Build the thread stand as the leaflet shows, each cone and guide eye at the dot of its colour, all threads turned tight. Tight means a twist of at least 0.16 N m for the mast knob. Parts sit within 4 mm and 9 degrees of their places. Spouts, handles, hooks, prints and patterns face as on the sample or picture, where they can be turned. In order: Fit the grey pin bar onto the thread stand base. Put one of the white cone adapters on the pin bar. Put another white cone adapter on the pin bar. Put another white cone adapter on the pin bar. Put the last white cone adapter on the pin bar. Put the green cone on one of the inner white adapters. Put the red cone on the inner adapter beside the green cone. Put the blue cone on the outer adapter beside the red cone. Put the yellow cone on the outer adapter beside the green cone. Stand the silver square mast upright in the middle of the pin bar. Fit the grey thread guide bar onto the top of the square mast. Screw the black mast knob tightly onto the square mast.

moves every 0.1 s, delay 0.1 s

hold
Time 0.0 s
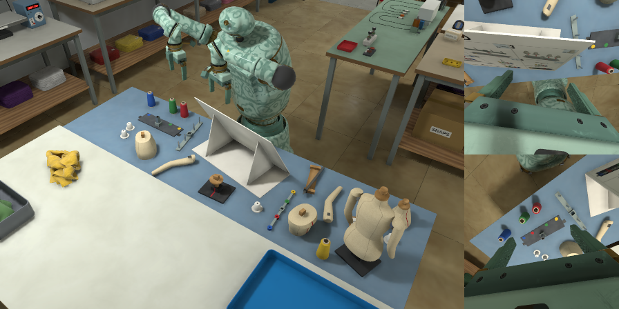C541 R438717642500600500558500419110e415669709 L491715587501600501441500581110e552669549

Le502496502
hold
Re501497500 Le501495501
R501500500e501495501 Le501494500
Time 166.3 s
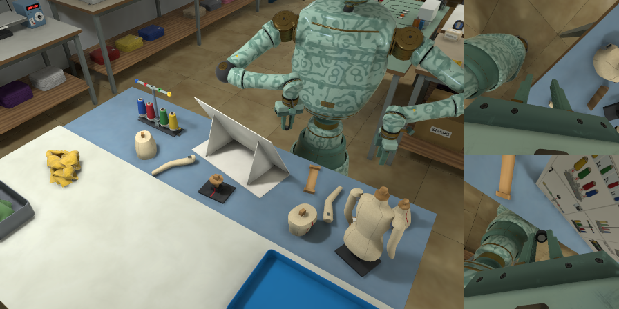C541 R560739564500600500403500477022e495688595 L654754530500600501492501400037e723676533

B491445500
B491444500
B492442500
B492441500
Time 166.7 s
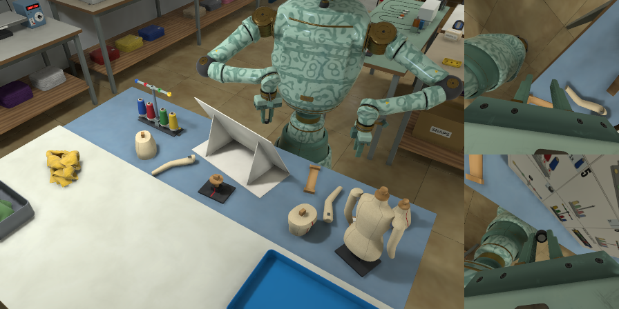C541 R536739578500600500403500477022e468688610 L630754543500600501492501400037e696676547

B491441500
B491441500
B491441500
B492442500
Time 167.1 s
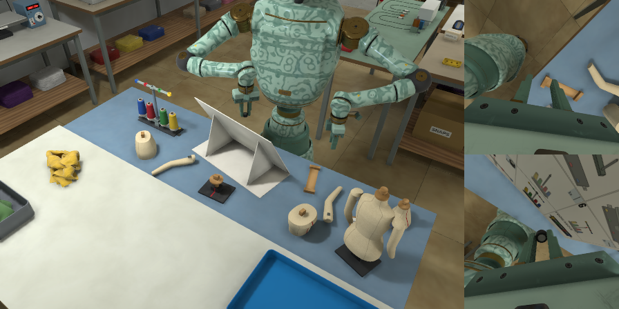C541 R513739591500600500403500477022e445688623 L607754556500600501492501400037e673676560

B492444500
B492445500
B492447500
B492449500
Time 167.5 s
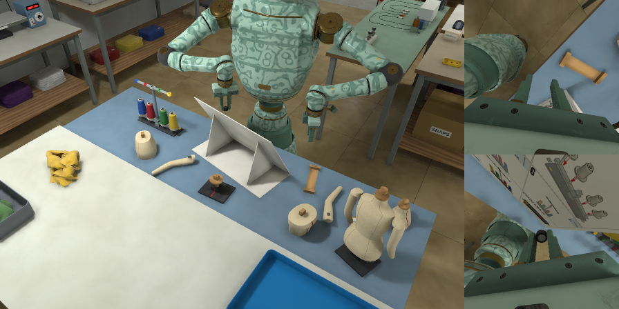C541 R493739601500600500403500477022e429688632 L588754566500600501492501400037e657677569

B493451500
B493454500
B493457500
B494461500
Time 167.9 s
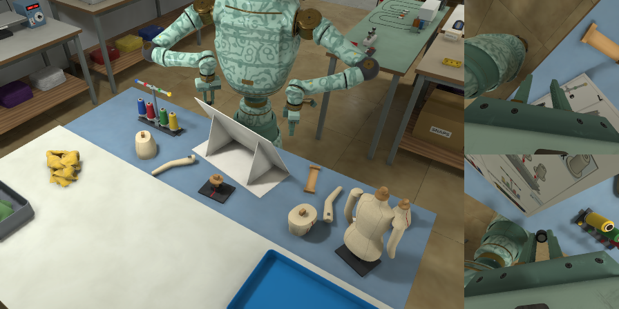C541 R472739613500600500403500477022e406688645 L566754578500600501492501400037e633677582

B495465500
B496469500
B496472500
B496476500
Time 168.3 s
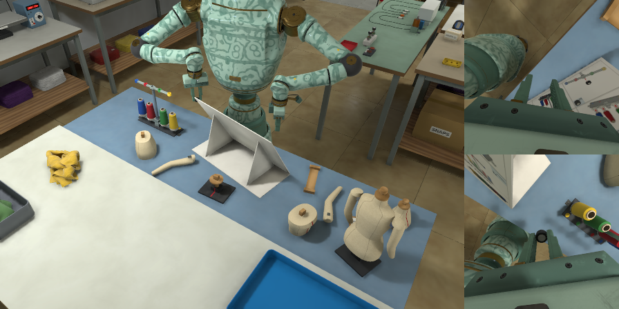C541 R460739620500600500403500477022e396688651 L554754585500600501492501400037e623677588

B497481500
B498486500
B499491500
B499496500
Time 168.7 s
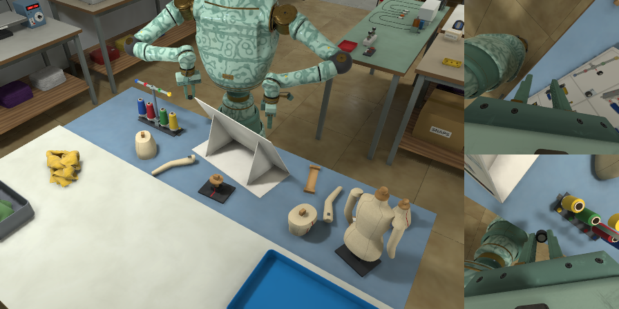C541 R452739624500600500403500477022e388688655 L547754589500600501492501400037e616677592

hold
hold
hold
hold
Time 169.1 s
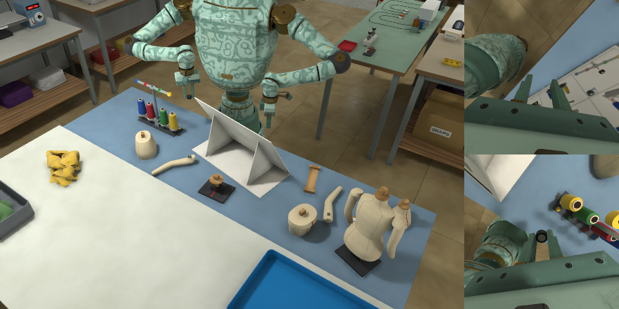C541 R452739625500600500403500477022e387688655 L546754590500600501492501400037e615676593

R498491501
R496482501
R486476501
R475475502
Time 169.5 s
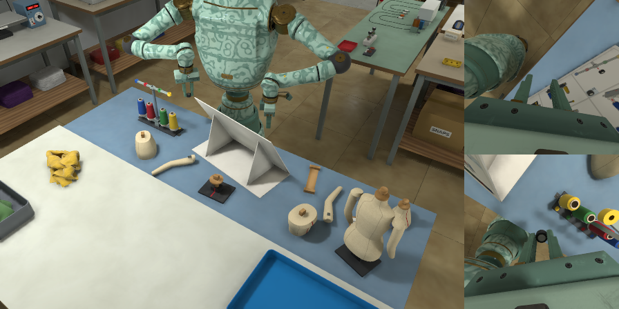C541 R451735625500600500403500476022e386685655 L546754590500600501492501400037e615676593

R465477502
R458480503
R456481503
R456482502
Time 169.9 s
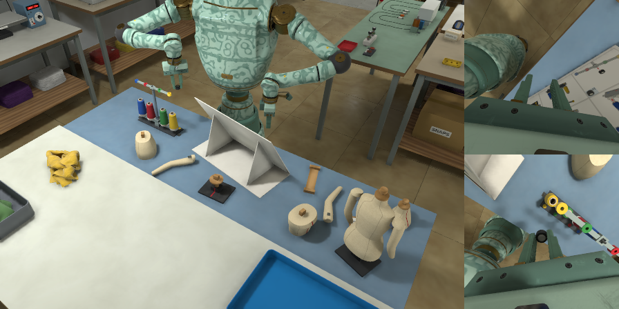C541 R434724626500600500403500477022e375672670 L546754590500600501492501400037e615676593

R455482502
R456483503
R462490503
R471498502
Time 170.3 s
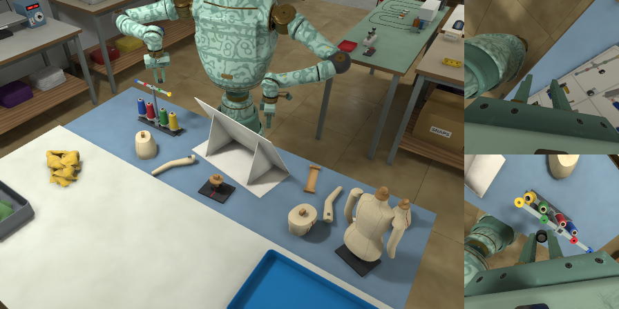C541 R415716627500600500403500477022e371664686 L546754590500600501492501400037e615676593

R484506501
R493511500500497500500
R498509500500479500500
R500503501499459500500
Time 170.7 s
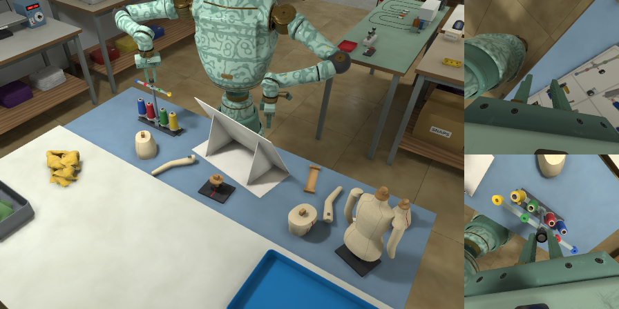C541 R408719628500600500403500475022e371664689 L546754590500600501492501400037e615676593

R501500500499450500500
R501499500500452500500
R500500500500470500500
R500500500500489500500
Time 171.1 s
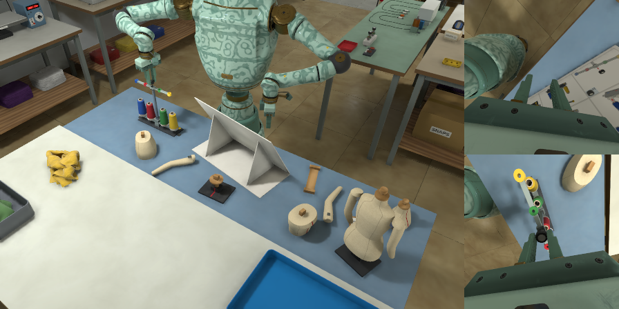C541 R408720628500600500444500417022e372665689 L546754590500600501492501400037e615676593

hold
hold
R501503501
R501506501
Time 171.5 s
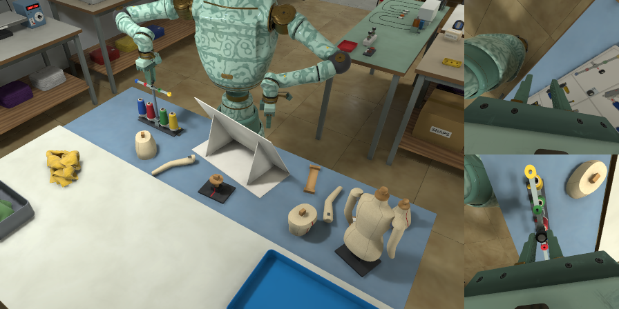C541 R408720628500600500448500415022e372665689 L546754590500600501492501400037e615676593

R500505500
R500503500
hold
R501501500
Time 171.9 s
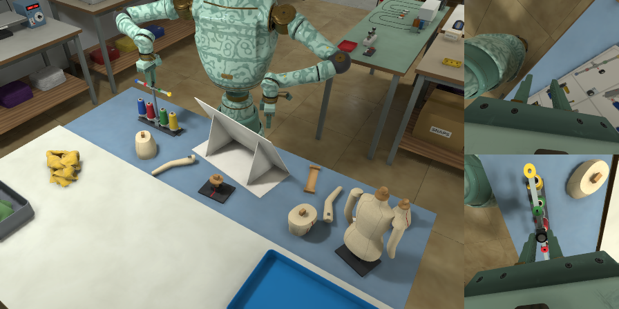C541 R409722628500600500448500415022e372666689 L546754590500600501492501400037e615676593

hold
R500501501
R500501501
R500502501
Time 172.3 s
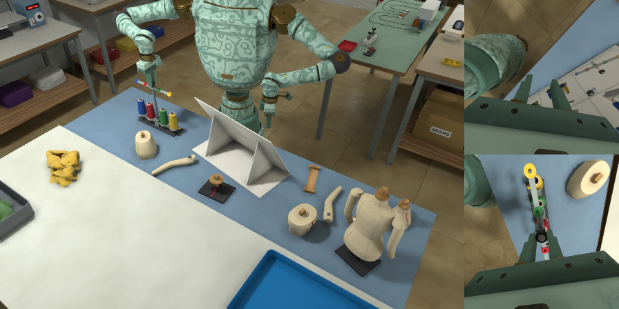C541 R409723628500600500448500415022e372667689 L546754590500600501492501400037e615676593

R500503500
R499503500
R500502501
hold
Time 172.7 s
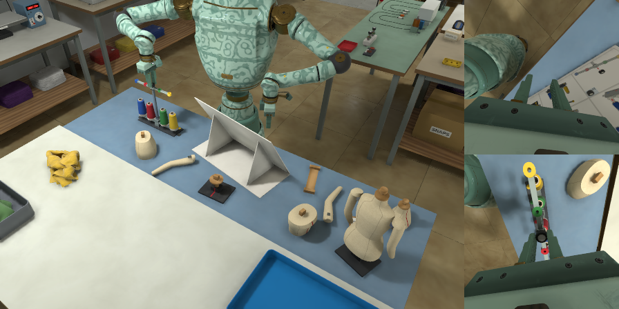C541 R409723628500600500448500415022e372667689 L546754590500600501492501400037e615676593

hold
hold
R500502501500522500500
R500502501500544500500
R499502500501551500500
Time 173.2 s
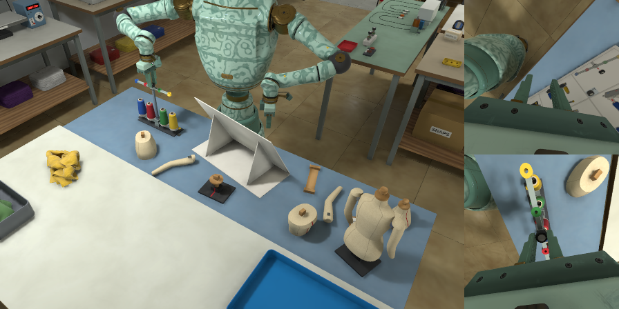C541 R409723628500600500437499422022e372667689 L546754590500600501492501400037e615677593

R499502500501552500500
R500502500500552500500
R500502501500552500500
R500502500500552500500
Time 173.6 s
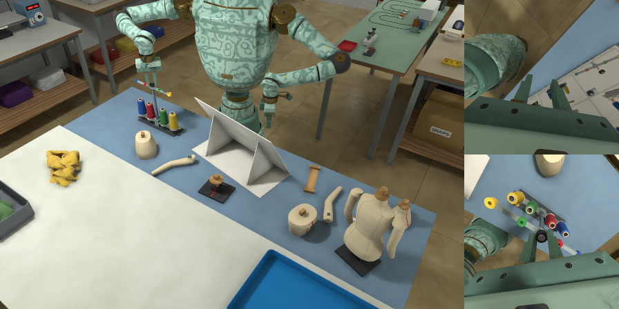C541 R408723627500600500400500498022e372666689 L546754590500600501492501400037e615677593

R500502500500552500500
R500502500500553500500
R499502500500553500500
R499502500500552500500
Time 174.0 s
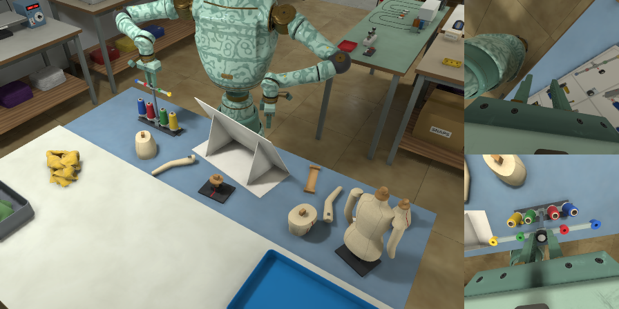C541 R408723627500600500422500562022e372665689 L546754590500600501492501400037e615677593

R500502501500552500500
R500502501500553500500
R500502500500553500500
R500502500500552500500
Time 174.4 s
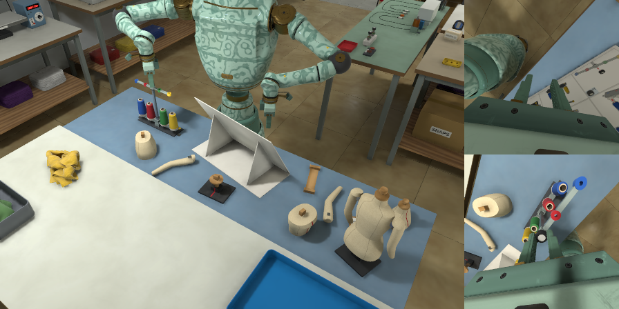C541 R408723628500600500499500600022e371664689 L546754590500600501492501400037e615676593

R500502500500552501500
R500502500500552501500
R500502500500552500500
R499502500500553501500
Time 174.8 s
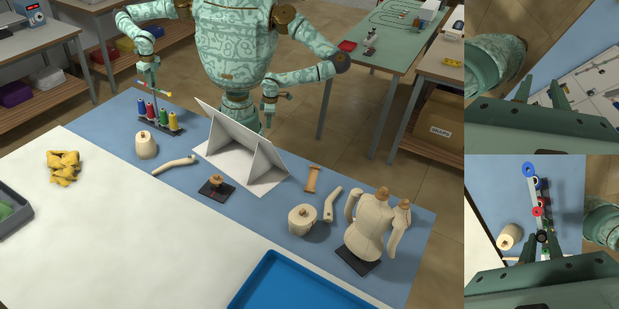C541 R408723628500600500562500578022e371664689 L546754590500600501492501400037e615676593

R499502501500552501500
R499502501500552501500
R500502501500553501500
R500502500500553501500
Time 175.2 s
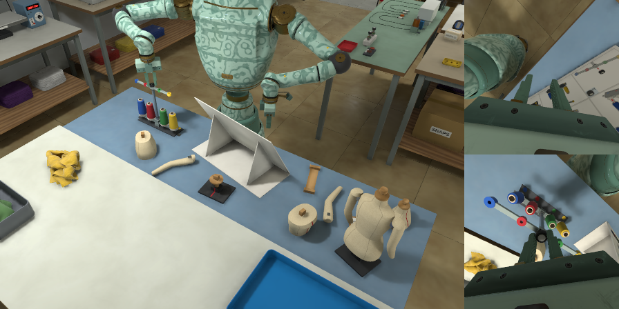C541 R408723628500600500599500511022e371663689 L546754590500600501492501400037e615676593

R499502500500552501500
R499502500500552501500
R499502500500552501500
R499502500500552501500
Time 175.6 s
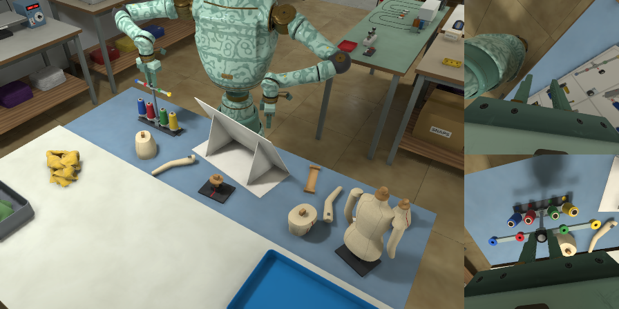C541 R409723628500600500578500438022e371662689 L546754590500600501492501400037e615676593

R499502501500552501500
R499502501500553501500
R499502500500549501500
R499502500500531501500
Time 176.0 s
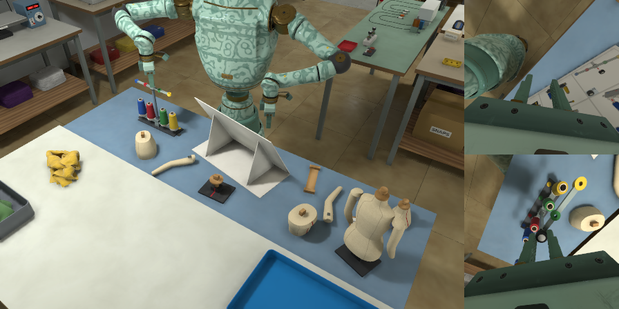C541 R409723628500600500502500400022e371661688 L546754590500600501492501400037e615676593

hold
hold
hold
R499502501500500501514
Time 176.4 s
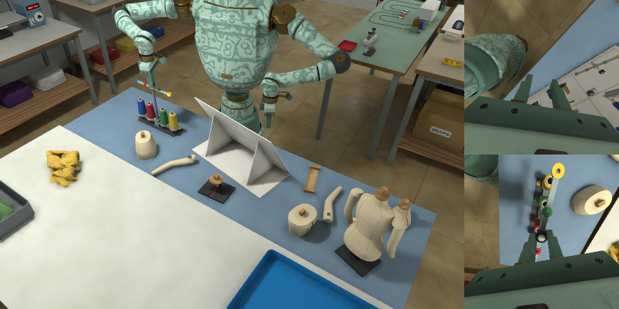C541 R409723628500600500484500401022e371661688 L546754590500600501492501400037e615676593

hold
R500501500
hold
R501499500500489500500
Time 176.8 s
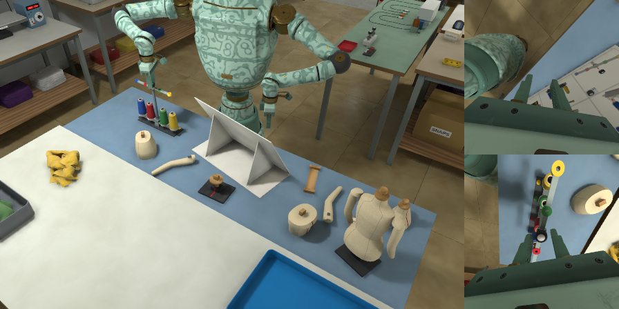C541 R408724628499600500484500401036e371662688 L546754590500600501492501400037e615677593

R500499500500468500500e500497499
R500499501500453500500
R500499500500449500500
R500500500501448500500
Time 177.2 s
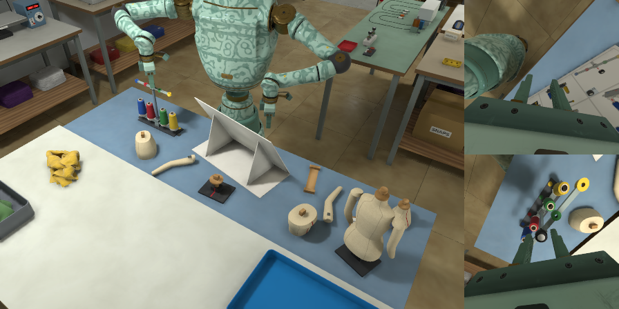C541 R408724628499600500544500410036e371661688 L546754590500600501492501400037e615676593

R500499500500448500500
R500499501500448500500
R500499501500448500500
R500500500500448500500
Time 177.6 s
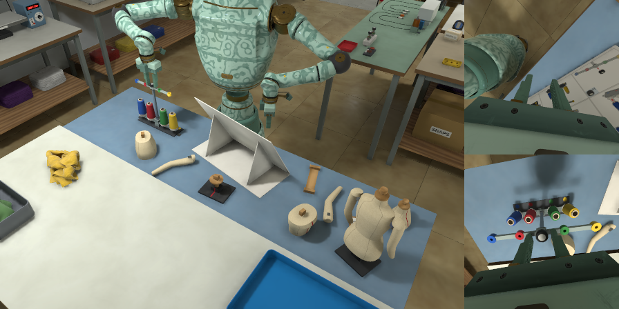C541 R408724628499600500591500459036e371662688 L546754590500600501492501400037e615676593

R500500500500449500500
R500499500500449500500
R501500501501448500500
R501500501500448500500
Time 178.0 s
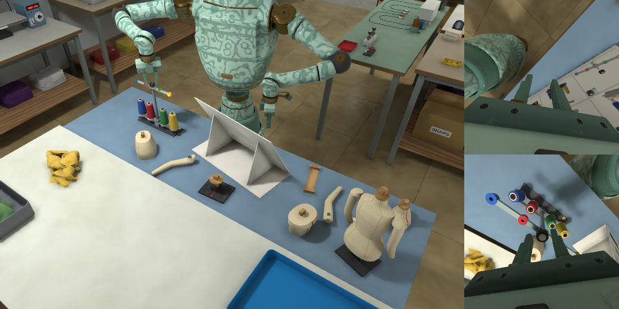C541 R408723628500600500594500535036e371663689 L546754590500600501492501400037e615676593

R500500500500448500500
R500500500500448500500
R500499500500448500500
R500500501500448500500
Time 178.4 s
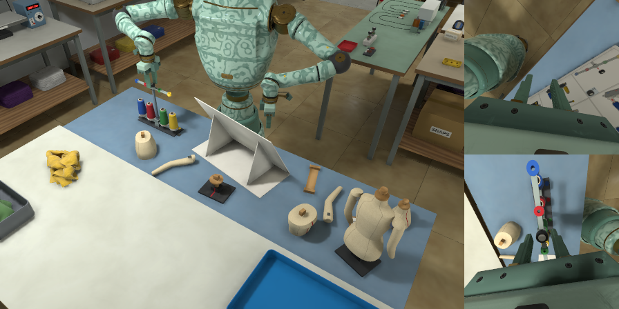C541 R408724628500600500531500595036e372664689 L546754590500600501492501400037e615676593

R500500500500448500500
R500500500500449500500e499498500
R500500500500449500500
R500499500500448500500
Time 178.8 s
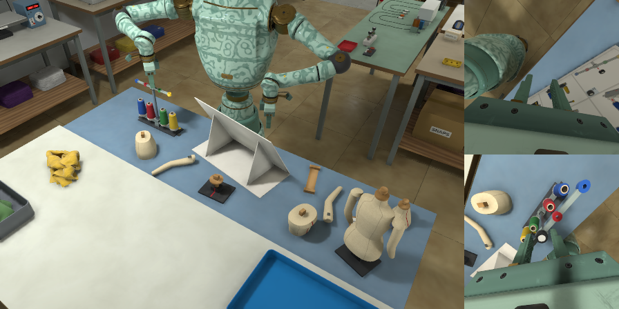C541 R408724628499600500464500593036e372664689 L546754590500600501492501400037e615676593

R500499501500448500500
R500500501500448500500
R500500500500448499500
R500500500500448499500
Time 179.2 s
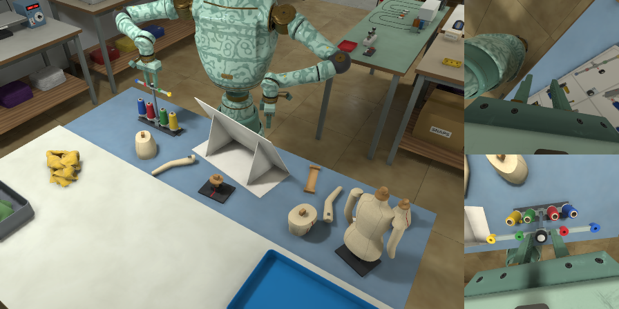C541 R408724628499600500408499540036e372665689 L546754590500600501492501400037e615676593

R500499500500449500500
R500499500499449500500
R500500501500448500500
R500500501500448500500
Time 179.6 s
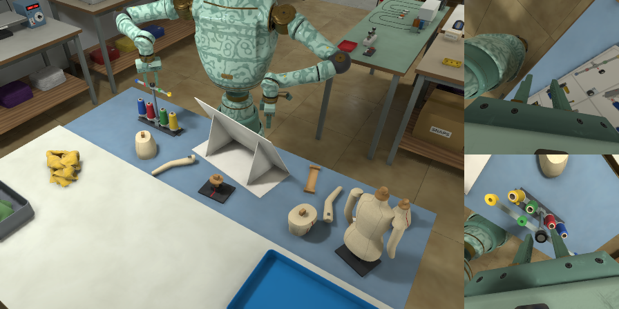C541 R408723627499600500407499464036e372666689 L546754590500600501492501400037e615677593

R500500500500448500500
R500500500500460500500
R501500500500481500500
hold
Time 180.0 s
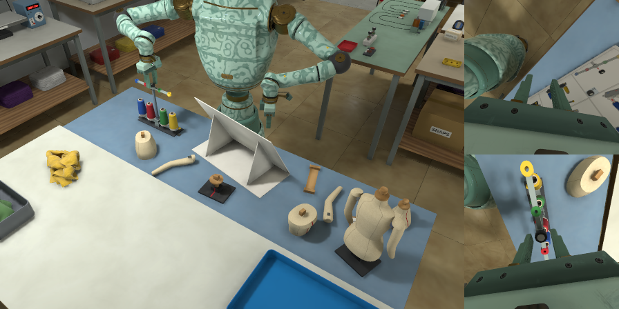C541 R408724628499600500448500415036e372667689 L546754590500600501492501400037e615677593

hold
R500499501500500499464
hold
hold
